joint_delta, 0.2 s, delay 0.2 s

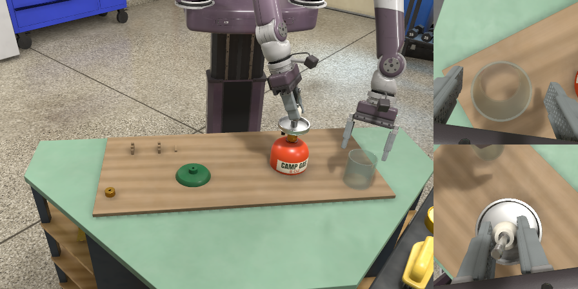R joints -25 33 41 79 -109 -13 -99, 480 56 190, 24 35 -91, 83 -56 0, 27. L joints 10 65 7 81 50 20 86, 577 223 125, 28 -21 -94, -60 -80 0, 94. Torso joints 935. Base. Camera 1385 -281 711, -82 11 -56, 12 99 3

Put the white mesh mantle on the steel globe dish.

R500502498500499501501497 L501511498490498501502500 B500500500
